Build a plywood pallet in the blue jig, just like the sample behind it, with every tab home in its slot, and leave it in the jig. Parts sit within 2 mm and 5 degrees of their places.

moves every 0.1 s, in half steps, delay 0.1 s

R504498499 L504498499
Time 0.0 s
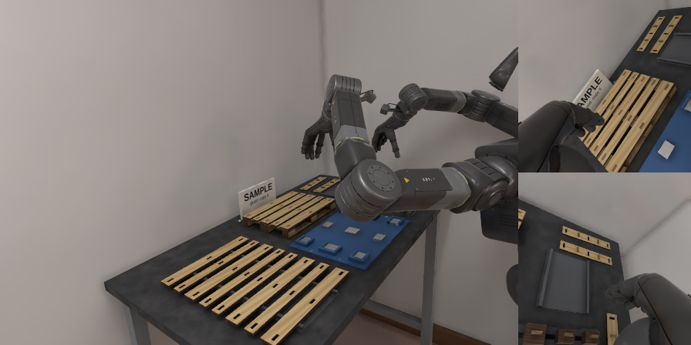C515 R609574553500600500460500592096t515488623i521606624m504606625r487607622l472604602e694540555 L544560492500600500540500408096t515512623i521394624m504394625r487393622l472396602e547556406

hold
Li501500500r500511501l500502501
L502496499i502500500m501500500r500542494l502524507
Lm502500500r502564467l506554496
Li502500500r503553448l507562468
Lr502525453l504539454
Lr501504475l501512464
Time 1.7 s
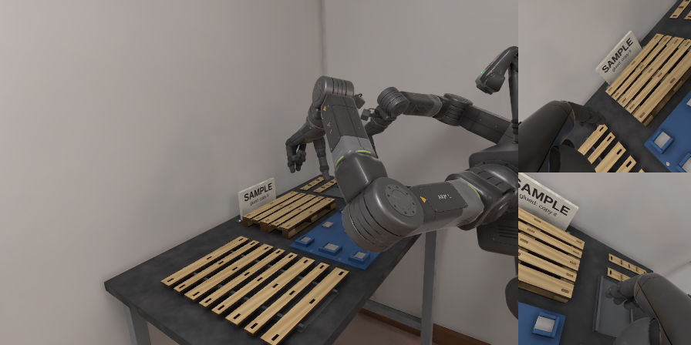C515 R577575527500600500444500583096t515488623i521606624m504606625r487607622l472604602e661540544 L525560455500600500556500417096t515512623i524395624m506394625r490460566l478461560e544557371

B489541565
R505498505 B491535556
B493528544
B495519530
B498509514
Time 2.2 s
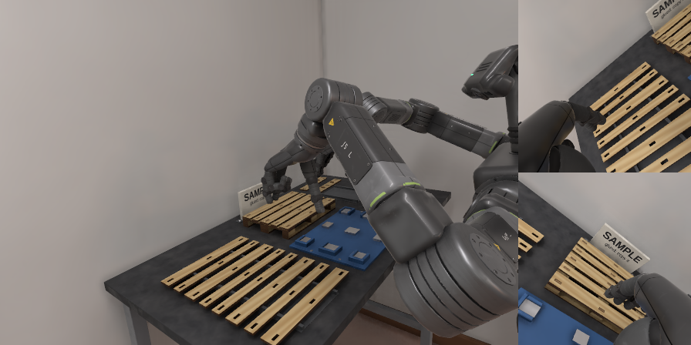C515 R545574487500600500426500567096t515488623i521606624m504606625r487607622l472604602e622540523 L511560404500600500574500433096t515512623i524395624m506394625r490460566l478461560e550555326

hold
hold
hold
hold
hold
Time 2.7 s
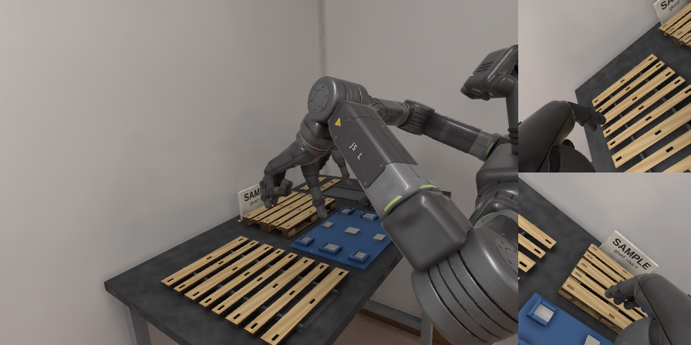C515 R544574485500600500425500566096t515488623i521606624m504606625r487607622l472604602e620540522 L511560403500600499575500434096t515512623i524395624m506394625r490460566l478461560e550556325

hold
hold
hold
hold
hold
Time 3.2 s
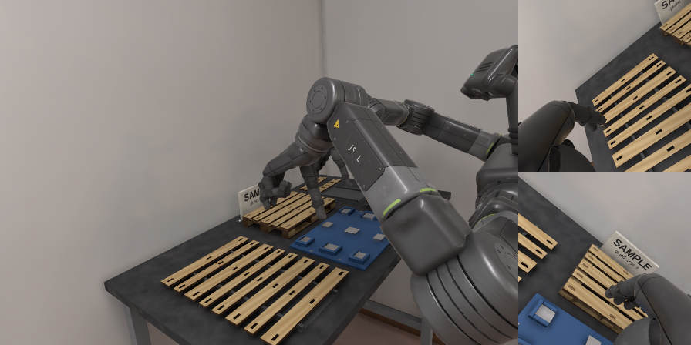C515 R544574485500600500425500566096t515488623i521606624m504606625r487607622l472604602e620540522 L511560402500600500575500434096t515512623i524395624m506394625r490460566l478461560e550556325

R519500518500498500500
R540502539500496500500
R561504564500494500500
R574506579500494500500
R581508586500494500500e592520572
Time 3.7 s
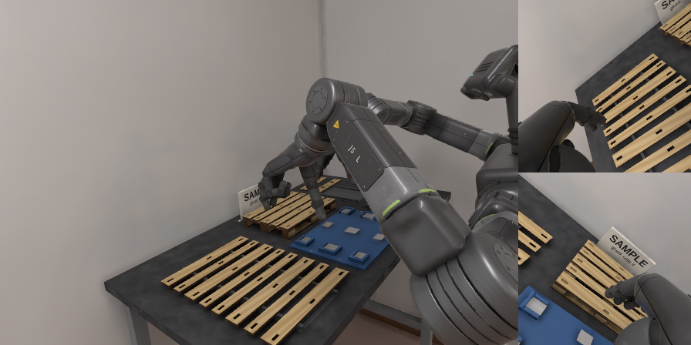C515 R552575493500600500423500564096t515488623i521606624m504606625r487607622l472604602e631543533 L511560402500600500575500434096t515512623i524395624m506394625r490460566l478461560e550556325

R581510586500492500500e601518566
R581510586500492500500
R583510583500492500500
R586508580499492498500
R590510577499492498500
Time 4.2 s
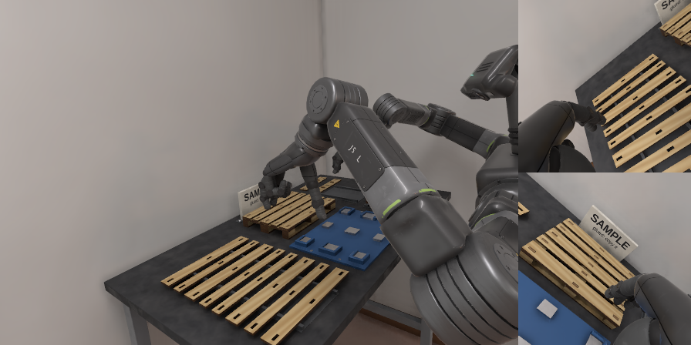C515 R570578513499600500420499559096t515488623i521606624m504606625r487607622l472604602e652548545 L511560402500600500575500434096t515512623i524395624m506394625r490460566l478461560e550556325

R592510572500494500500
R595510567500494500500e622530514
R598508564500492500500e625528503
R602508561499492498500e629528494
R605510556500494500500
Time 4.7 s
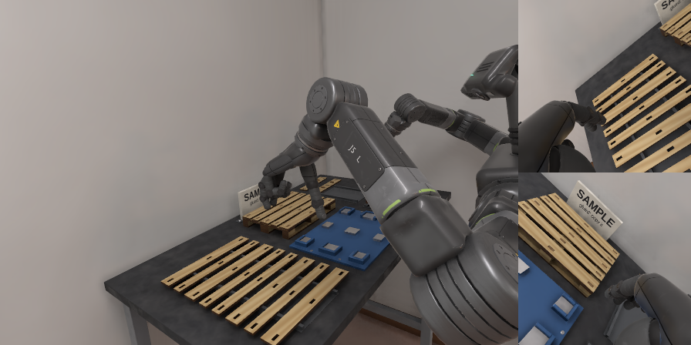C515 R595581532500600500415500553096t515488623i521606624m504606625r487607622l472604602e689558550 L511560402500600500575500434096t515512623i524395624m506394625r490460566l478461560e549557325

R605508552500494500500
R608508547500494500500
R609510543499492498500
R611510540500492500500
R612510538500494500500
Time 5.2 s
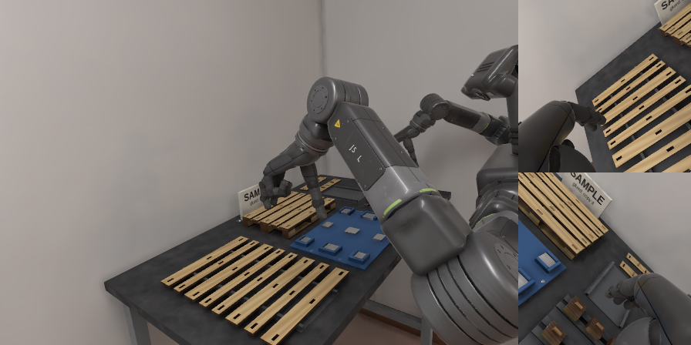C515 R619583543500600500413500549096t515488623i521606624m504606625r487607622l472604602e713564543 L511560402500600500575500434096t515512623i524395624m506394625r490460566l478461560e549557325

R612508538500494500500
R609508536499494498500
R609508536499494498500
R608512537499494498500e563524429
R589518532500494500500e548526439
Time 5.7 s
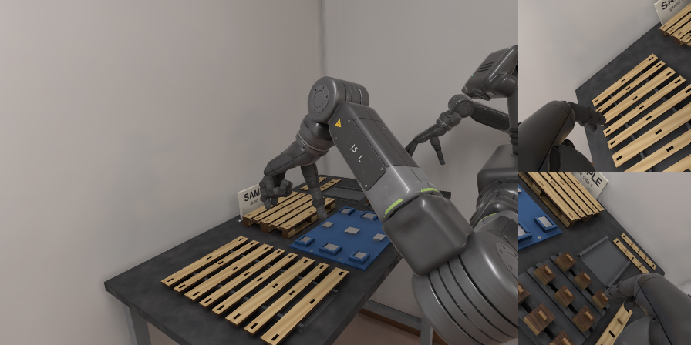C515 R647586553500600500410500544096t515488623i521606624m504606625r487607622l472604602e738570524 L511560402500600500575500434096t515512623i524395624m506394625r490460566l478461560e549556325

R566528523
R539530514
R517526508499498498500
R505516503
R500506500
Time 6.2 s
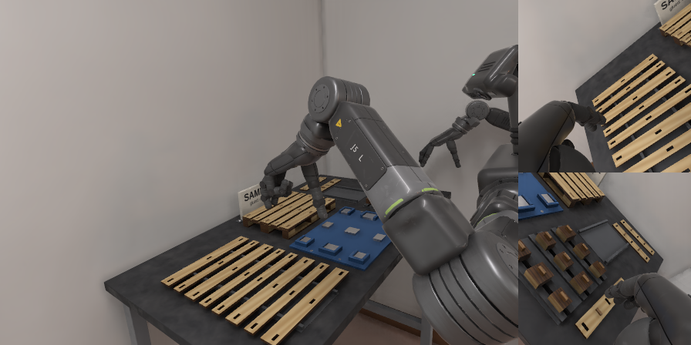C515 R662593558500600500409500541096t515488623i521606624m504606625r487607622l472604602e746574513 L511560402500600500575500434096t515512623i524395624m506394625r490460566l478461560e549556325

hold
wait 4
R499498502
R497498503
hold
hold
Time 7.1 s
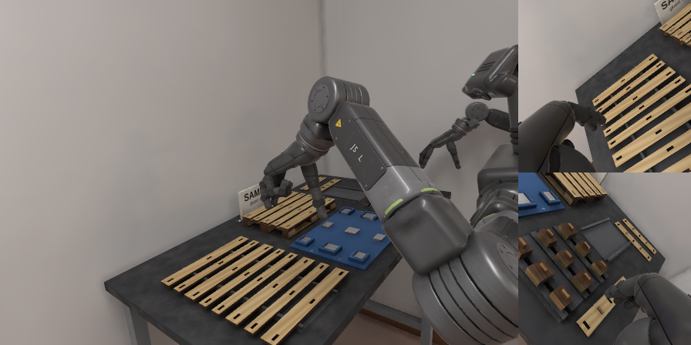C515 R662593558500600500409500541096t515488623i521606624m504606625r487607622l472604602e746574513 L511560402500600500575500434096t515512623i524395624m506394625r490460566l478461560e549556325

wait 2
L494500500502500499500
L483504498506498498500
L465512495509494495500
L445522494515490494500
L429532497519490493500
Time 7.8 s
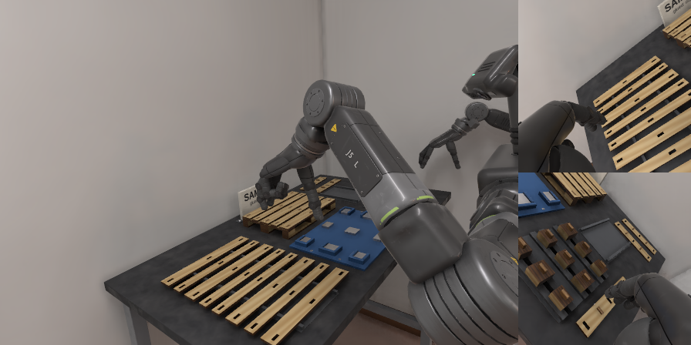C515 R662593558500600500409500541096t515488623i521606624m504606625r487607622l472604602e746574513 L507561401502600504576501435096t515512623i524395624m506394625r490460566l478461560e547562326

Re498500501 L416544504520490490500e473562522
L407556515518490489500e466564534
L403568533516490489500e455568554
R500500500 L402582558513492488500e447574572
L408586581508496490500e447564585
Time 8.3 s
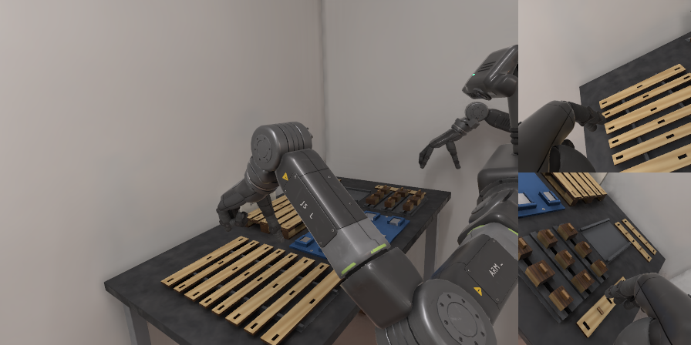C515 R662593558500600500409500541096t515488623i521606624m504606625r487607622l472604602e746574513 L485575406510597521582504443096t515512623i524395624m506394625r490460566l478461560e538579337

L416584604502500493500e446550600
L431576620496504499500e449534607
L445564633490508503500e453518617
L460548633486510508500e460502612
L473530628483510513500e469488608
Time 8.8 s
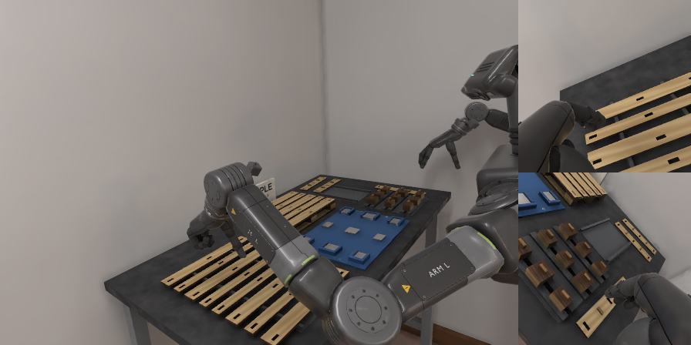C515 R662593558500600500409500541096t515488623i521606624m504606625r487607622l472604602e746574513 L468593430515597519581499441096t515512623i524395624m506394625r490460566l478461560e527587359

L480516617482508517500e476482600
L488502601484508517500e484476587
L491496581486508516500e488476572
L495490559487506514500e496478553
L497494536491504511500e497486534
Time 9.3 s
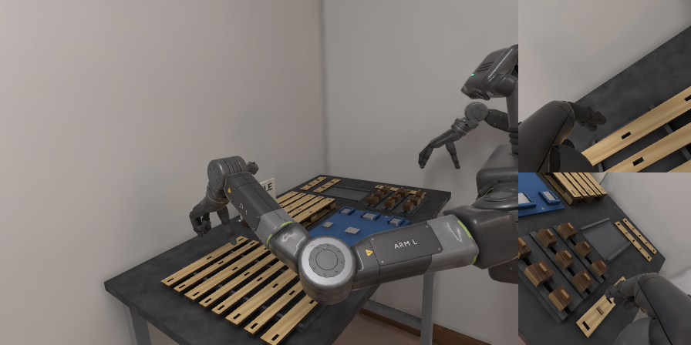C515 R662593558500600500409500541096t515488623i521606624m504606625r487607622l472604602e746574513 L463597459504600503575499434096t515512623i524395624m506394625r490460566l478461560e521581385

L498494517
hold
hold
hold
L502498499
hold
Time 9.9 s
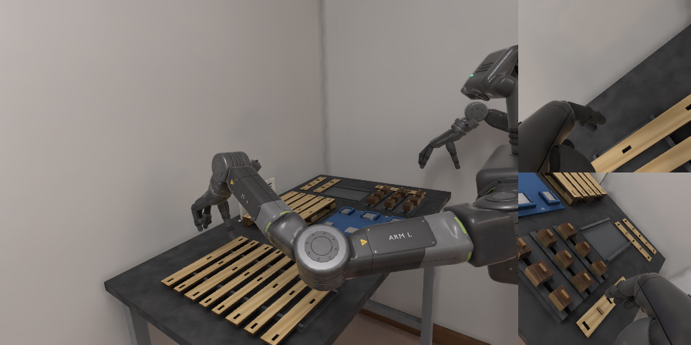C515 R662593558500600500409500541096t515488623i521606624m504606625r487607622l472604602e746575513 L462597462500600500574500433096t515512623i524395624m506394625r490460566l478461560e521580387

hold
L501496498
L503494495
hold
hold
hold
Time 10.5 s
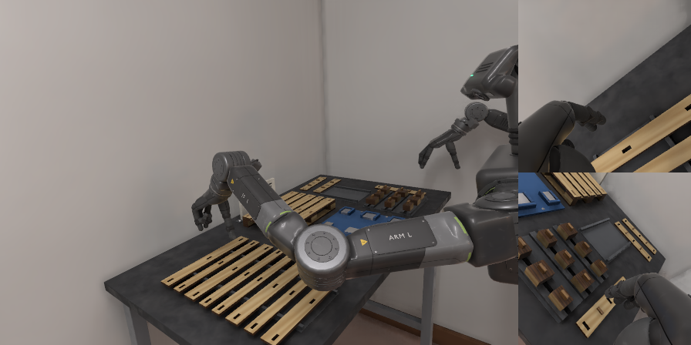C515 R662593558500600500409500541096t515488623i521606624m504606625r487607622l472604602e746575513 L463596462500600500574500433096t515512623i524395624m506394625r490460566l478461560e521580387

L500514500t500497501i500506501m500503500
L500532500t500492501i500511501m500508500
L501552498t500488501i500514501m500512500
L501560496t500489501i500512500m500512500
L501558496t500488500i500511500m500512500
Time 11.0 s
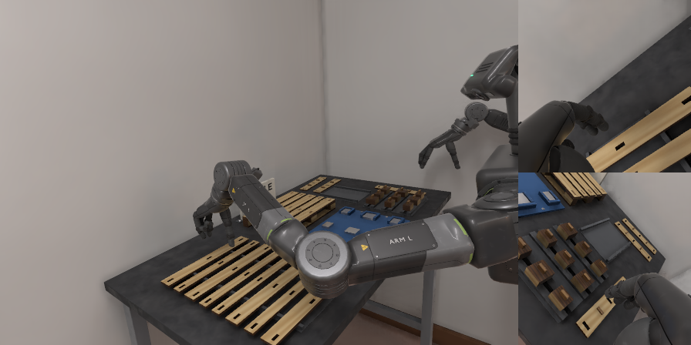C515 R662593558500600500409500541096t515488623i521606624m504606625r487607622l472604602e746575513 L463604462500600500574500433082t515503624i524407626m506403625r490460566l478461560e521583386

L501548498t500488500i500511500m500512500
L501532498t500489500i500511500m500512500
L499520498t500489500i500511500m500512500
L499510498t500490500i500512500m500512500
Lt500490500i500506500m500511500
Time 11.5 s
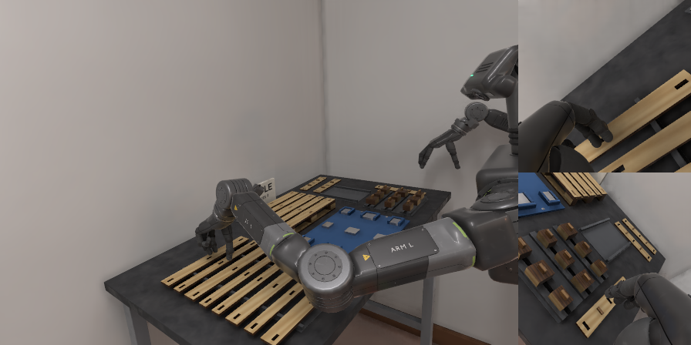C515 R662593558500600500409500541096t515488623i521606624m504606625r487607622l472604602e746575513 L462614462500600500574500433045t515485625i524426626m506424625r490460566l478461560e522588384

Lt500491500i500505500m500505500
Lt500497500m500504500
Lt500496500
Lt500492498i499505499m500506499r500499499l500500499e498488494
Lt500497499i500502499m500501499l501500500e496474486
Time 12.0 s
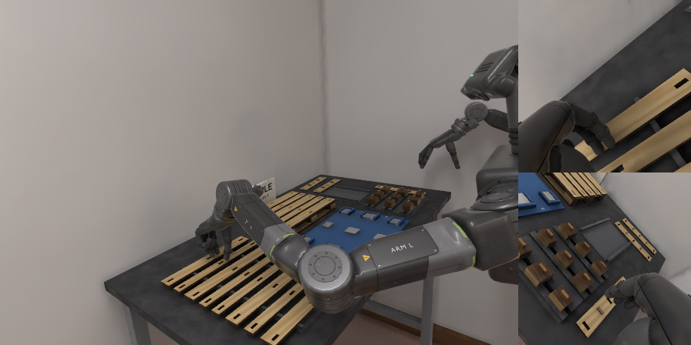C515 R662593558500600500409500541096t515488623i521606624m504606625r487607622l472604602e746575513 L463614462500600500574500433031t515477625i524431626m506431625r490460566l478461560e522589384

Lt499500500i500499500m500499500r500499500e495464483
Lt500503501r500500501e495462483
L501496498e496462485
Le496462486
Le497462488
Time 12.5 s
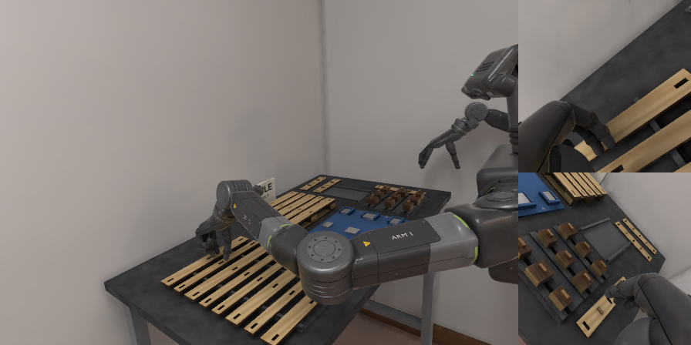C515 R662593558500600500409500541096t515488623i521606624m504606625r487607622l472604602e746574513 L463614462500600500574500433029t515475624i524431625m506431625r490460566l479461560e521579380

Le498464492
Le498462494
hold
hold
hold
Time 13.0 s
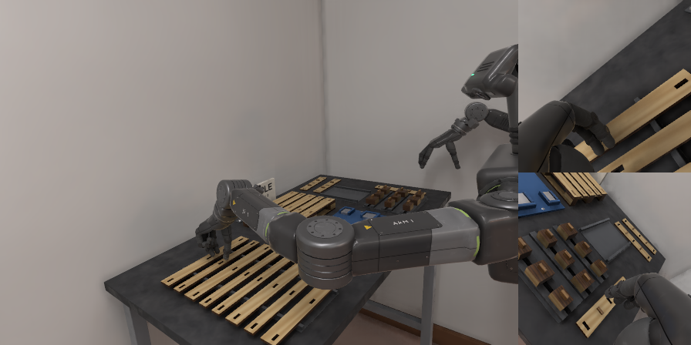C515 R662593558500600500409500541096t515488623i521606624m504606625r487607622l472604602e746574513 L463614462501600500574500433029t515475624i524431625m506431625r490460566l479461560e521572379

L500502494501498502500
L501506487
L501510489e501498489
L502512493
L501516498
L501522498
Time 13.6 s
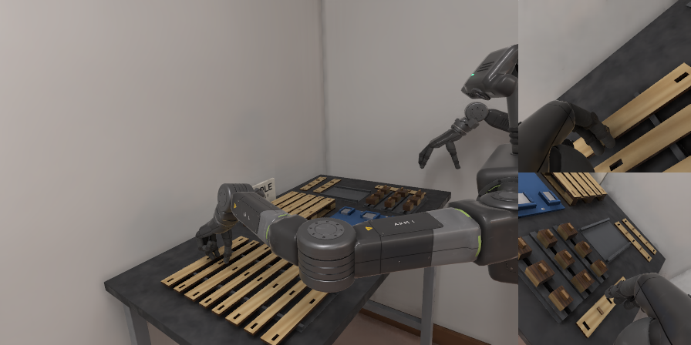C515 R662593558500600500409500541096t515488623i521606624m504606625r487607622l472604602e746574513 L463616461500600500575500434029t515475624i524431625m506431625r490460566l479461560e521572377

L499518498
L499510498
hold
L502504499
Lm501499501
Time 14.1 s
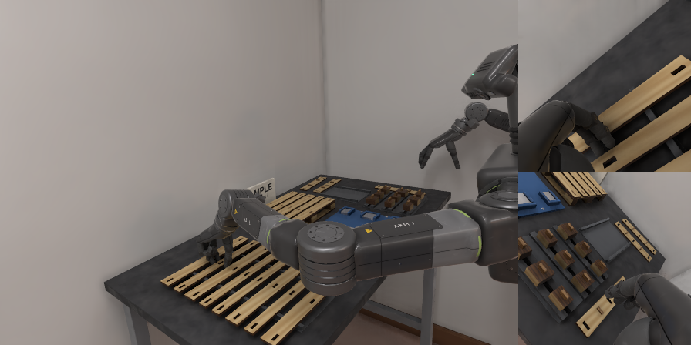C515 R662593558500600500409500541096t515488623i521606624m504606625r487607622l472604602e746574513 L463619461499600500575501434029t515475624i524431625m506431625r490460566l479461560e521574377

hold
L499500498
Lt500496500i500504500m500503500
Lt500495500i500505500m500506500
Lt500495500i500505500
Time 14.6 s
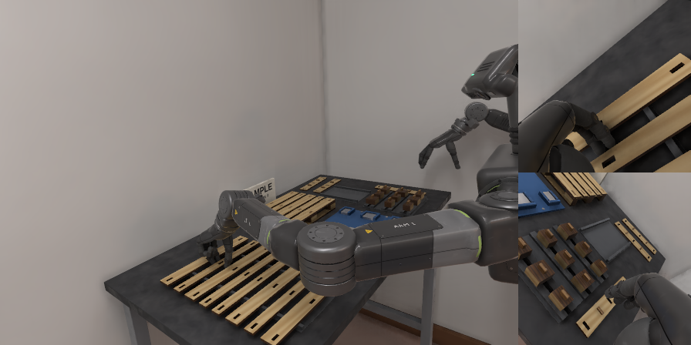C515 R662593558500600500409500541096t515488623i521606624m504606625r487607622l472604602e746574513 L463620461499600500575501434026t515474625i524433626m507432626r490460566l479461560e521574377

Lt500498500i500506500m500506500
Lt500496499i500502499m500501499r500500499
Lt501491498i499503499m499503498r500500497l500500498
Lt501487497i499503499m499503498l500500497
Lt501489497i499504499r500500497
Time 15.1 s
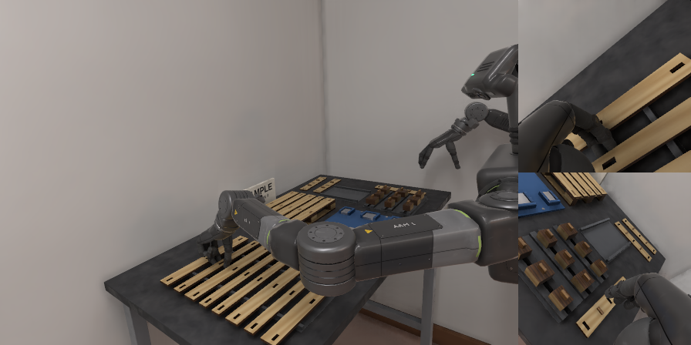C515 R662593558500600500409500541096t515488623i521606624m504606625r487607622l472604602e746574513 L463620461500600500575500434021t515472625i524436625m506435625r490460565l479461559e521574377

Lt501489497i499506498m500505498r500500497l501500497
Lr500500497
Lr500500497l501499498
Lr500500497l500500498
L501488498
L501472498i500505499r500499497l500500498
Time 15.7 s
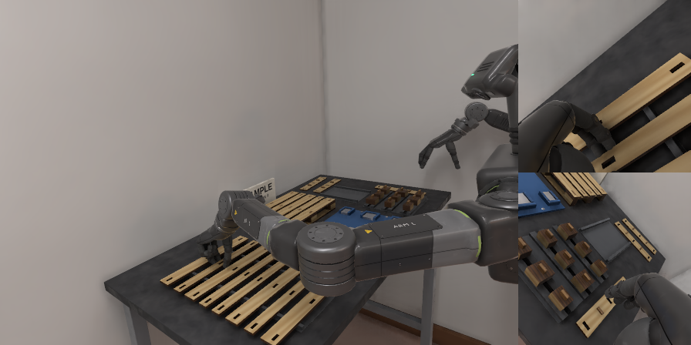C515 R662593558500600500409500541096t515488623i521606624m504606625r487607622l472604602e746574513 L463620461500600500575500434021t515471624i523436625m506435625r490460560l479461554e521574377

L505452503
L514436506
L539440520r500499499l500499499
L566458538e501478502
L588480550
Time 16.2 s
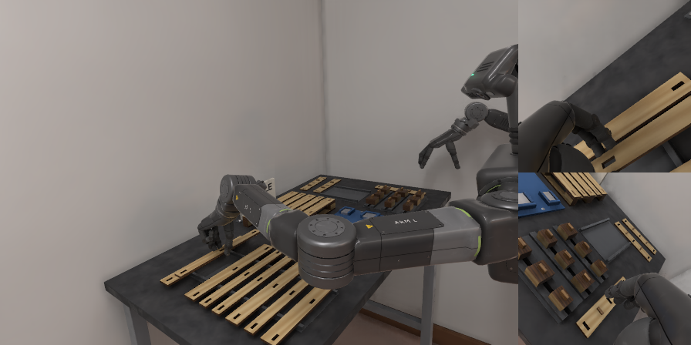C515 R662593558500600500409500541096t515488623i521606624m504606625r487607622l472604602e746574513 L468608463500600500575501434021t515471624i524435625m506435625r490459557l479460552e521569377

L596492555r499499499l500499499
L598498556
L598500556
L598500554e498492540
L598500554e500490546
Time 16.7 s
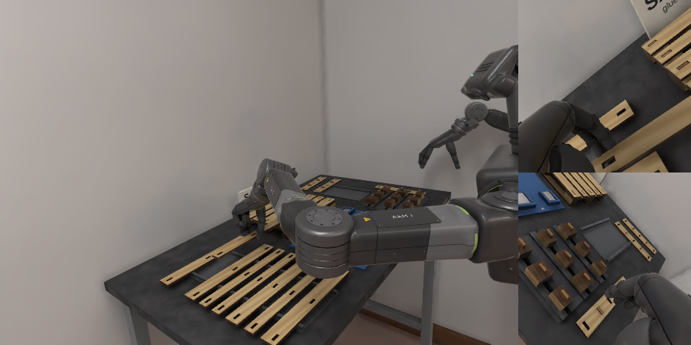C515 R662593558500600500409500541096t515488623i521606624m504606625r487607622l472604602e746574513 L491607477499600500575501434021t515471624i524435625m506435625r490458556l478459551e520568384

L596498555e501492549
L598500556e502496560
L598502554e505496563
L598500554e508494568
L596498555e512494573
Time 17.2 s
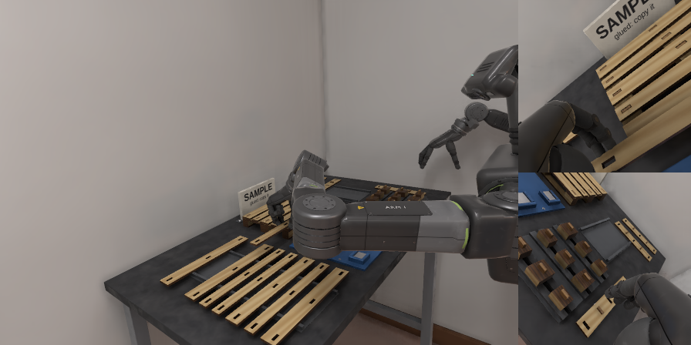C515 R662593558500600500409500541096t515488623i521606624m504606625r487607622l472604602e746574513 L513608490499600500575500434021t515471624i524435625m506435625r490458556l478459551e521567395

L595500553499502498500e517496576
L598502554e523496583
L595500553e526494580
L585512547
L566522536
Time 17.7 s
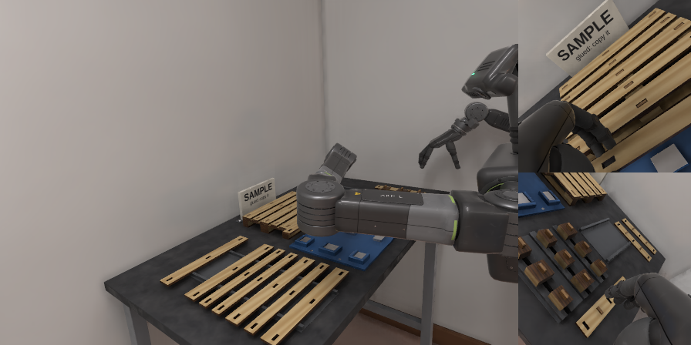C515 R662593558500600500409500541096t515488623i521606624m504606625r487607622l472604602e746574513 L540608505500600500575500433021t515471624i524435625m506435625r490458556l478459551e527565417

L539530520
L521530507
L506518500
L501508498
hold
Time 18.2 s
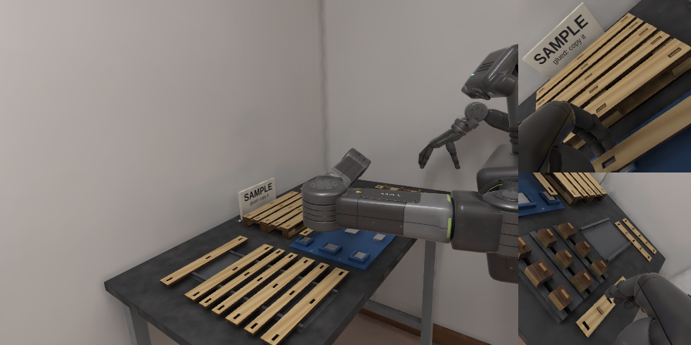C515 R662593558500600500409500541096t515488623i521606624m504606625r487607622l472604602e746574513 L547615510500600500575500433021t515471624i524435625m506435625r490458556l478459551e529569422

hold
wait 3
L499498496
hold
hold
hold
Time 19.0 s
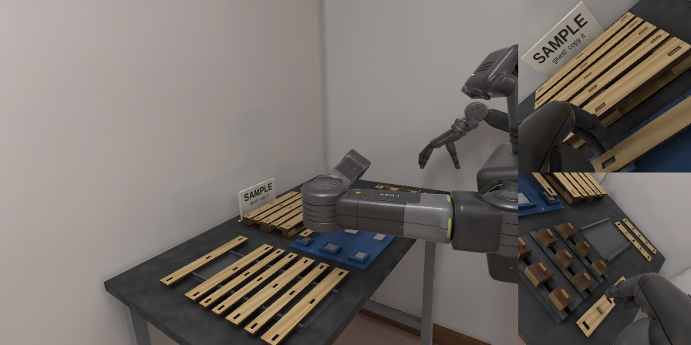C515 R662593558500600500409500541096t515488623i521606624m504606625r487607622l472604602e746574513 L547615510500600500574500433021t515471624i524435625m506435625r490458556l478459551e528569422

L498502499502498501500
L496506499504498501500
L498510499
L499508498
L501508498
L501506498
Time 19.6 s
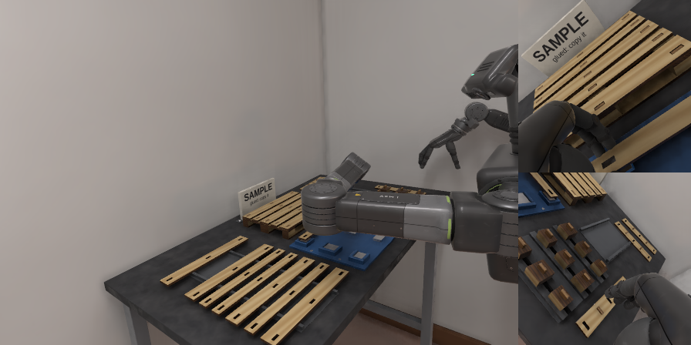C515 R662593558500600500409500541096t515488623i521606624m504606625r487607622l472604602e746574513 L546617510500600502575501434021t515471624i524435625m506435625r490458556l478459551e528571421

L499506498
L499506498
hold
hold
L499494498
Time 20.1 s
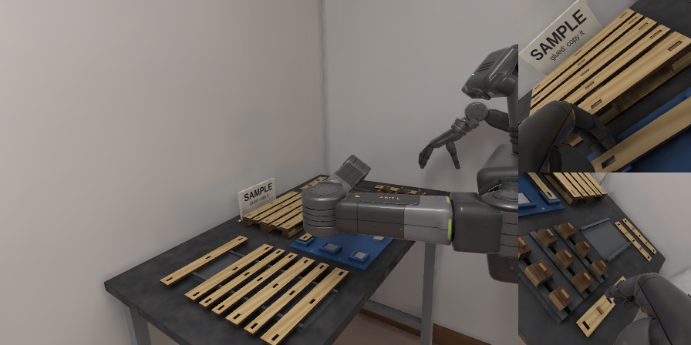C515 R662593558500600500409500541096t515488623i521606624m504606625r487607622l472604602e746574513 L546619510500600502575501434021t515471624i524436625m506435625r490458556l478459551e528571421

L499482498
L499476496
L501480496
L501488498
hold
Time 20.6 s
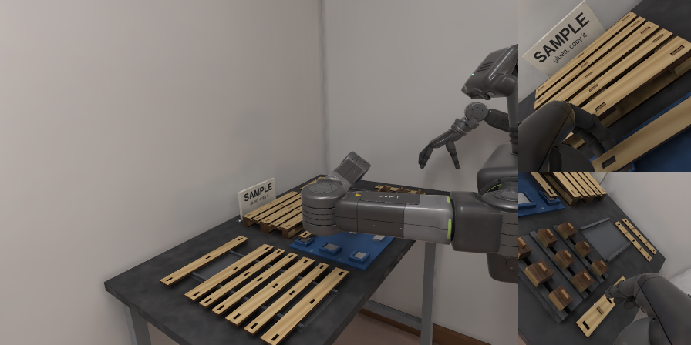C515 R662593558500600500409500541096t515488623i521606624m504606625r487607622l472604602e746574513 L546616510500600502575501434021t515471624i524436625m506435625r490458556l478459551e528570421

L499496498t500489497i499506498m500504499r500499499
hold
hold
L499500498
L500502500e501496502
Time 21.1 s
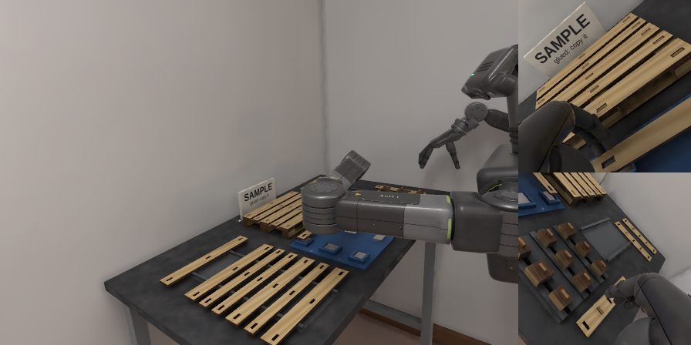C515 R662593558500600500409500541096t515488623i521606624m504606625r487607622l472604602e746574513 L546615510500600502575501434021t514471624i524436625m507435626r490457556l478459551e528570421

L499508498e501498502
L501508498
L501510498
L501506498
L499506498
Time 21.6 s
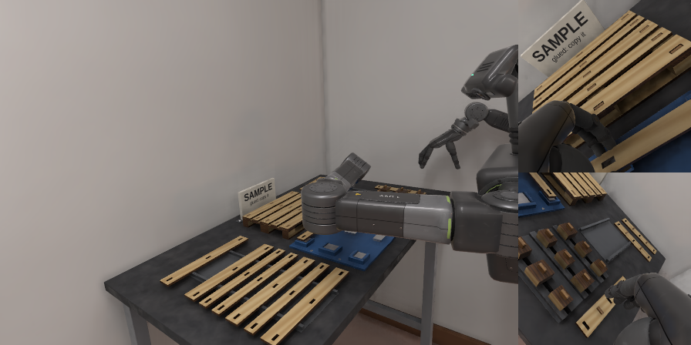C515 R662593558500600500409500541096t515488623i521606624m504606625r487607622l472604602e746574513 L546618510500600502575501434021t514471624i524436625m507435626r490457556l478459551e528570422

L499508496t502489497m500505498
hold
L499506496500500500500
hold
hold
L499496498
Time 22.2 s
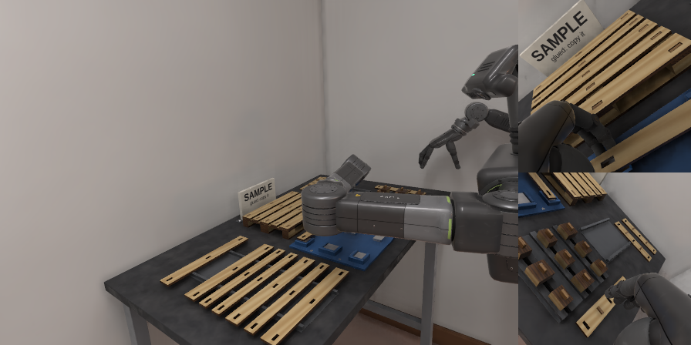C515 R662593558500600500409500541096t515488623i521606624m504606625r487607622l472604602e746574513 L546618510499600502575502434020t515471624i524436625m507435625r490457556l478459551e528571421

L499488498
L499484498
L501482498
hold
hold
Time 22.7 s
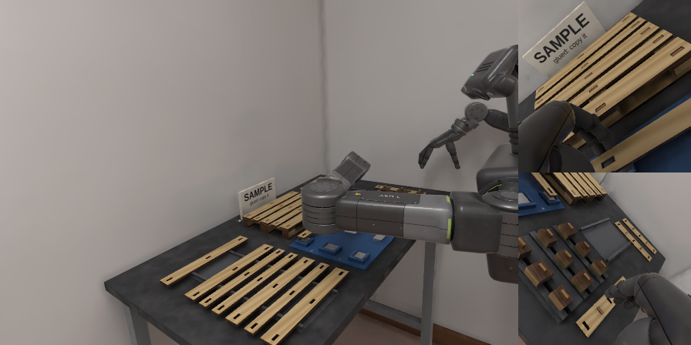C515 R662593558500600500409500541096t515488623i521606624m504606625r487607622l472604602e746574513 L546615510500600502575502434021t515471624i524436625m507435625r490457556l478459551e528569421

hold
L499500498502498501500
L501502498502496501500
L501506496501496502500t503489498m499505499
L501508498
L499508498
